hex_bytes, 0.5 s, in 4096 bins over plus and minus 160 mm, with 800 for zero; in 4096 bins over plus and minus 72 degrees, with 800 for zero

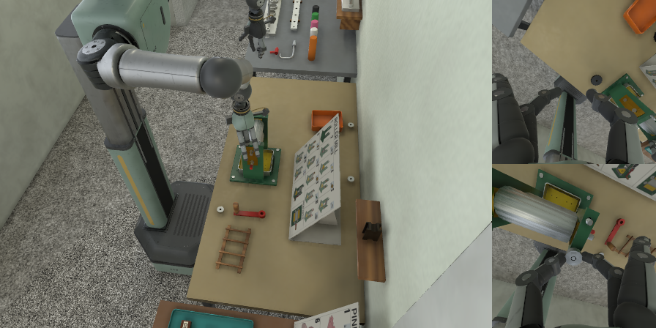R -55 1026 933, 0 100 0, 30 0 -95, 21, tips 0 -21 145, 23 93 137, 0 18 146, -23 97 134. L 2 953 1370, 0 100 -1, 50 0 -87, 38, tips 0 29 145, 23 -100 131, 0 -27 147, -23 -103 129. Base. Camera 1277, -4 78 62, 100 5 0

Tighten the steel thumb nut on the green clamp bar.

8027F77FC7FF7FAE6DF4F8008008008007D781C8008008008007A4842800800800800800800B3C800800800800800800800800800800800800800800800
